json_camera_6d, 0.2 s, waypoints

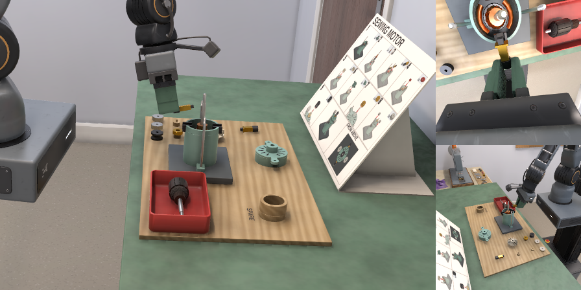R -94 -74 1380, 15 97 19, 9 17 -98, 12. Base. Camera 1409, 8 -92 -39
{"arm": {"position": [-0.094, -0.074, 1.380], "rotation": [0.983, -0.169, 0.065, 0.095, 0.174, -0.980], "gripper": 0.012}, "base": [0.000, 0.000, 0.000]}

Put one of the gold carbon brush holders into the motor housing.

{"arm": {"position": [-0.091, -0.058, 1.385], "rotation": [0.979, -0.192, 0.065, 0.097, 0.158, -0.983], "gripper": 0.000}, "base": [0.000, 0.000, 0.000]}
